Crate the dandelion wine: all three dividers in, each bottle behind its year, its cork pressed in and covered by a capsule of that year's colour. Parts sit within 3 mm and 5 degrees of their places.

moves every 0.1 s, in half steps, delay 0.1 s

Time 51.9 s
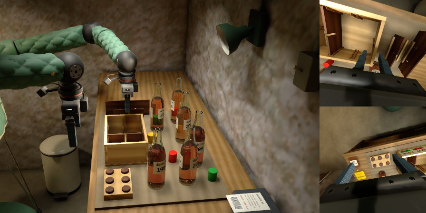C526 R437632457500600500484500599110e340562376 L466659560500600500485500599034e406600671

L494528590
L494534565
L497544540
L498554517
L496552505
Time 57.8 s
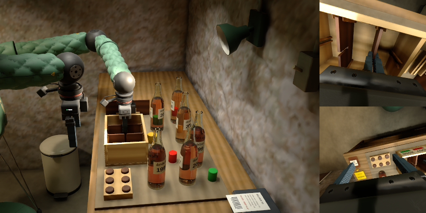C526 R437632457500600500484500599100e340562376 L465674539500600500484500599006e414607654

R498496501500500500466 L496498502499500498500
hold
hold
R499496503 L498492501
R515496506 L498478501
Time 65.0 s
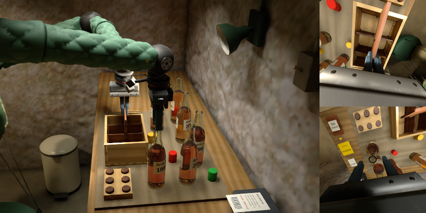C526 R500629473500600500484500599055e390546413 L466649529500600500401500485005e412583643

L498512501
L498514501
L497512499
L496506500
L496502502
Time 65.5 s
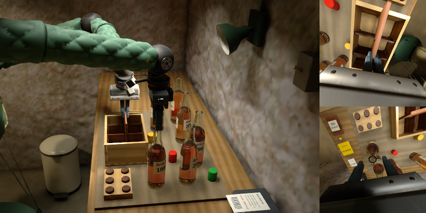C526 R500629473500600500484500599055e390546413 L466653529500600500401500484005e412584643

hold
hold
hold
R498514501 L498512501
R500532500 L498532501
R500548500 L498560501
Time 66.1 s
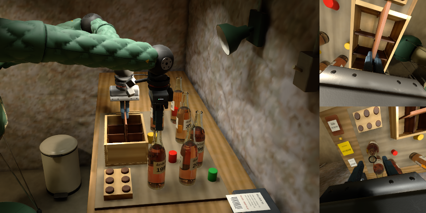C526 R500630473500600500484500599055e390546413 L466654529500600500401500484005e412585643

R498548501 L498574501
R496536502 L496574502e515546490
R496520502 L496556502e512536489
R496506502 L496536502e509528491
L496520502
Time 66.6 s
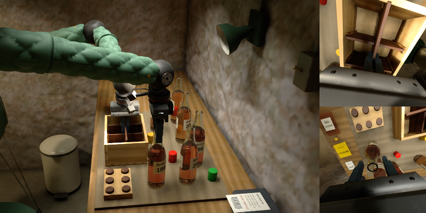C526 R500641473500600500484500599055e393549413 L466671529500600500401500484005e415593643

hold
hold
hold
R498496501498500501460 L498498501500500500540
R496496502498500501460 L498498501500500500540
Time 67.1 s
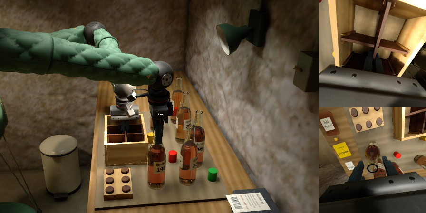C526 R500641473500600500484500599055e393550413 L466674529500600500401500484005e415595643

R496496502500500500460 L498496501500500500540
L496496502500500500535
hold
R496496502500500500460
R496496502500500500471
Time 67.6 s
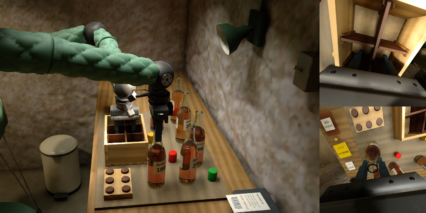C526 R500641473500600500484500599027e393549413 L466674529500600500401500484055e415595643

hold
L499494503
L498478501
L498458501500502500500
L501446502500512500500
L507444505500522500500
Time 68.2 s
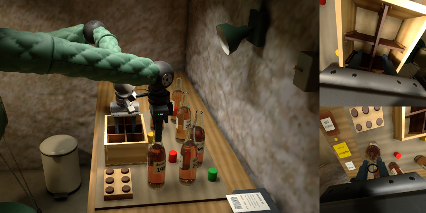C526 R500641473500600500484500599027e393549413 L466669529500600500401500485055e415593643

L519446510500532500500
R496492502 L532450512500536500500
R496478505 L545450516499538498500
R491456509 L554454520500538500500
R482432526 L558454523500540500500
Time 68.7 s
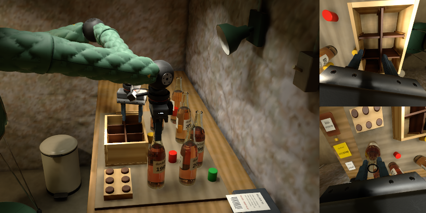C526 R500640473499600500484500599027e393549413 L475656532500600500401500515055e414590643

R473412542e501492506 L560456522500540500500
R463406554499500498500e502492508 L559458525499538498500
R462410560 L561460524499538498500
R458416569e505488518 L563462523500538500500
R455422572e511498512 L562462521500538500500
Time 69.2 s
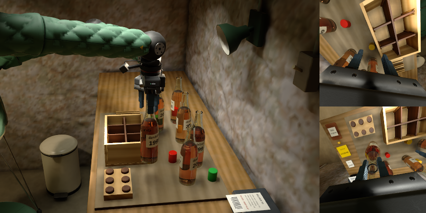C526 R492620485499600500484500599027e388544414 L491646538500600500413500549055e415590640

R451436577 L562462521499538498500
R444448585e518494524 L563460523499540498500
R442464593e524502523 L561460524501538497500
R438480595e529504528 L564460525502538499500
R441492596e538510527 L563462523500538500500
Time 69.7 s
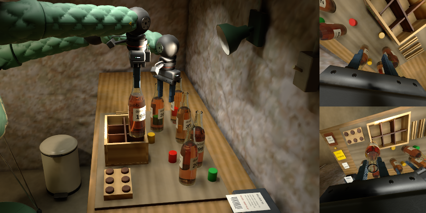C526 R479607506500600500484500599027e388541417 L508636543500600500434500575055e416591632

R439498597e542510532 L559466520499540498500
R439502597e549520530 L552470520499540498500
R438500595e544510540 L545474519501540497500
R440502594e546512543 L537478514501538497500
R443500588e546512543 L527484512502536499500
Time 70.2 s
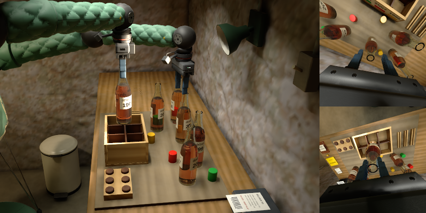C526 R464608531500600500484500599027e395542423 L523629548500600500465500594055e418591619

R449502578e540508544 L516496509500530500500
R459504563e539512538 L510504506500524500500
R473508542e538522525 L502506504
R484510525e534528513
R491502509e524522507
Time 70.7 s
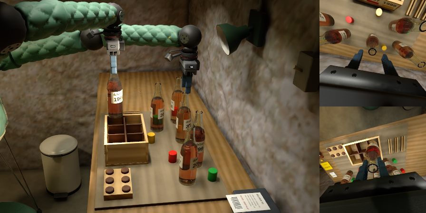C526 R454611547500600500484500599027e403543431 L528629549499600500484500599055e418592613

Re517514507
R496492502
hold
hold
hold
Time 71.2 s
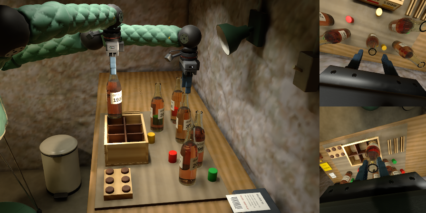C526 R453612547500600500484500599027e405545431 L527629549499600500484500599055e418592613

hold
R499494503
hold
hold
hold
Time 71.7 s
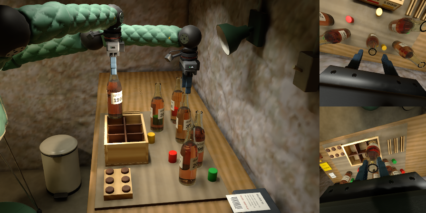C526 R454612547500600500484500599027e405545432 L528630549499600500484500599055e418592613

R496498502 L493514499
R494506501 L493532499
R496516502 L493548499
R496526502 L494548501
R496542502 L494536501
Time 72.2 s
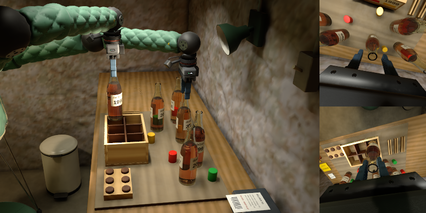C526 R454616548500600500484500599027e405546431 L527637549499600500484500599055e419595615

R496558500 L496522502
R496566500e531534506 L496506502
R496566500e532536508
R496558502e530532509
R496542502
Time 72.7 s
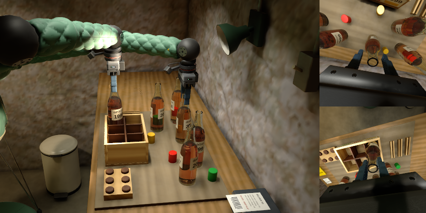C526 R454633547500600500484500599027e409551432 L527642549499600500484500599055e419598617

R496524502
R496512502
R496500502
hold
hold
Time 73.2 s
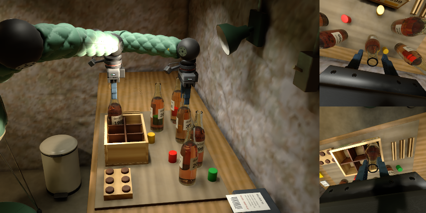C526 R454639548500600500484500599027e411553432 L527642549500600500484500599055e419598617

hold
hold
hold
L495496503
hold
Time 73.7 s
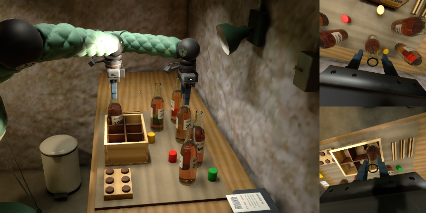C526 R454639548500600500484500599027e411553432 L527642549499600500484500599055e419598617

hold
hold
R496498502500500500528 L496496500499502498460
L496496500499502498460
L495496503500500500460
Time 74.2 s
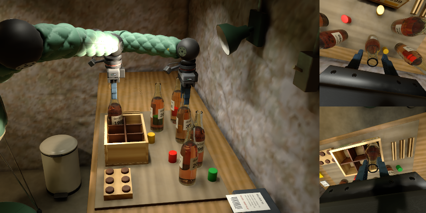C526 R454639547500600500484500599033e411553432 L527642549500600500485500599044e419598617

R498498501 L497498504500498500466
hold
L496498502
R496488502
R496468502
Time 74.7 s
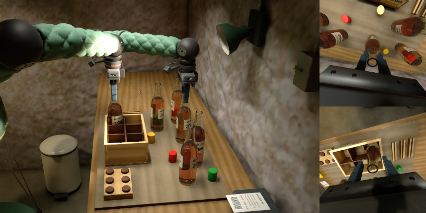C526 R454639547500600500484500599055e412553432 L527642549500600500484500599028e419598617

R500450500
R504438495
R519434485e496502493
R540438469e499510485
R558454452e501518481
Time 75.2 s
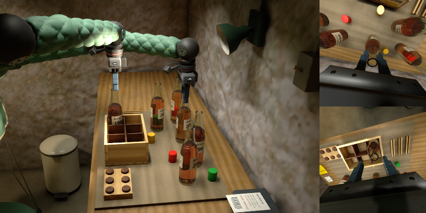C526 R456626545500600500484500599055e408550431 L527642549500600500484500599028e419598617

R575464441e503522480
R581474435e508528482
R583480434e512528484
R583484432e514528488
R581486431e514528492
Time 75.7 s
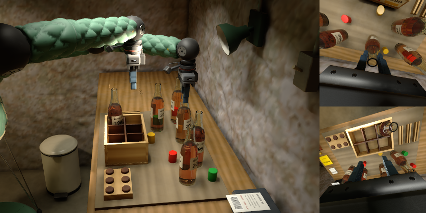C526 R479618527499600500484500599055e407555423 L527642549500600500484500599028e419597618

R582490433e517528498
R585492435e523528504
R592500443
R597506456
R597514470 L495488503
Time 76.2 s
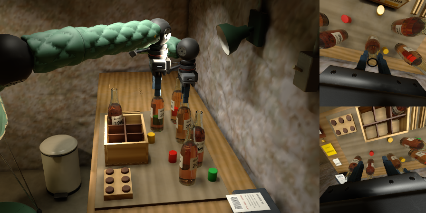C526 R500618512499600500484500599055e409559422 L527642549500600500484500599028e419597618

R603518480 L490472503
R601520488 L476448497
R596520493e563540570 L455426488
R586518494e561544569 L437414480
R572520497 L425414475
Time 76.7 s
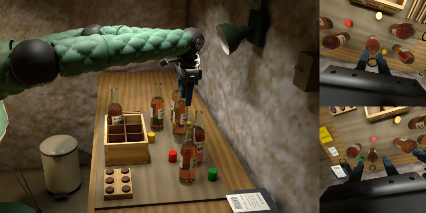C526 R529624507499600500484500599055e422566436 L519630547500600500484500599028e417590623

R552518499 L417420470
R530520502 L415424465e488464507
R514512501 L414432460e490468499
R504506503 L411438450e492472490
L410452444e496482484
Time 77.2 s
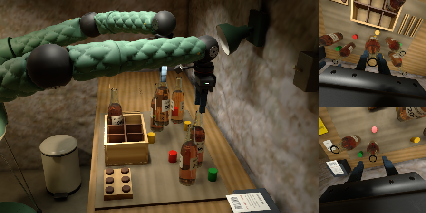C526 R537629506499600500484500599055e426569442 L501614538500600500484500599028e414580629

L412464439e498486480
L410478435e499492478
L410486435e503496476
L408494436e504498473
L409498438e504498473
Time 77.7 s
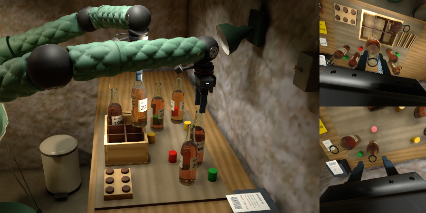C526 R537629507500600500484500599055e427570442 L478609522500600500484500599028e411574629

L418502447e504502473
L432502455e506506474
L448506467e507510476
L466508480e508512482
L482508492e507514485
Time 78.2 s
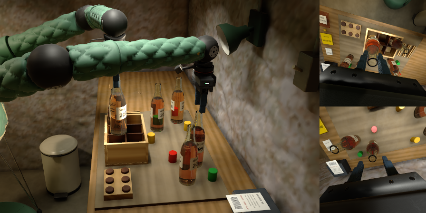C526 R537629507500600500484500599055e427569442 L461611510500600500484500599028e411572626

Le507512487
hold
hold
L496492500
hold
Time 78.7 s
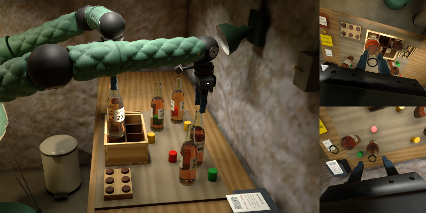C526 R537629507500600500484500599055e427569442 L460613509500600500484500599028e411572625

hold
R496494500
hold
hold
hold
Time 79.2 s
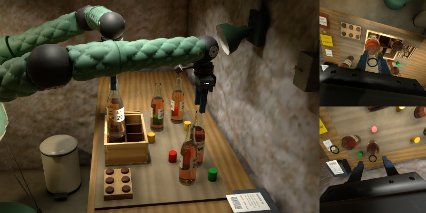C526 R537629506500600500484500599055e426569442 L460613509500600500484500599028e411572625

R495514503 L496500502
R495532503 L496506500
R496548502 L496516500
R498548501 L496526502
R496540500 L497544504
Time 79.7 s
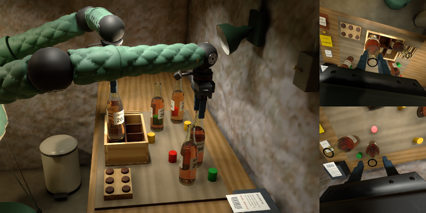C526 R537638507500600500484500599055e427572441 L459617509500600500484500599028e412575626

R496522500 L497558504
R496506502 L496566502
L496566502e517544493
L496556500e514538492
L496542502501500502500e511532492
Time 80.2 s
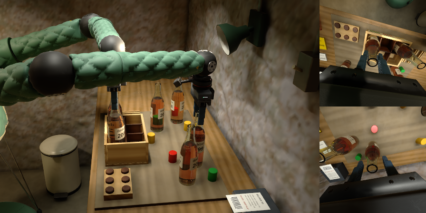C526 R537641507500600500484500599055e428574440 L460633509500600500484500599028e414582628

L496526502
L496512502
L496500502
hold
hold
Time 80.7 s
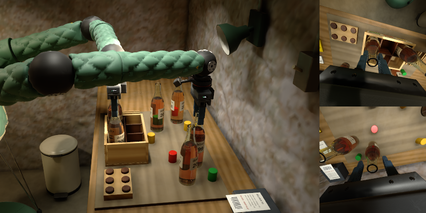C526 R537641507500600500484500599055e428573440 L459639509500600500484500599028e415585628

L498494501
hold
L496494502
hold
L496492502
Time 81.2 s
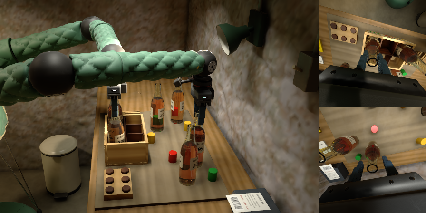C526 R537641507500600500484500599055e428574440 L460639509499600500484500599028e415585628

hold
hold
hold
R496496500499500498460 L496492502500500500527
R496496500499500498460 L496496502
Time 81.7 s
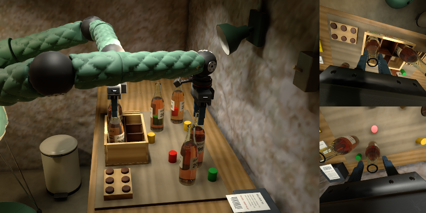C526 R537641507500600500484500599055e428574440 L459639509499600500484500599028e415585628

R496496502500500500460
R498496501500500500460
R498498501500500500468
hold
hold
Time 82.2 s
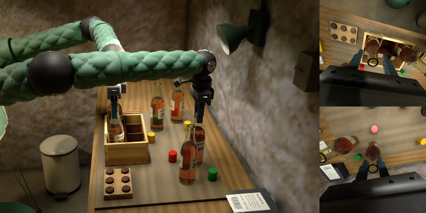C526 R537641506500600500484500599028e428574440 L459639509499600500484500599055e415585628

L498486501
L498468501499500498500
L500448504
L504434511
L519434531
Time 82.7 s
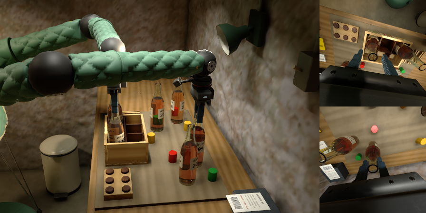C526 R537641506500600500484500599028e428574440 L460632509500600500484500599055e415582628

L536444553
L552462574
L562474589
R496486502 L565486594e498514538
R493472504 L566494596e498516538
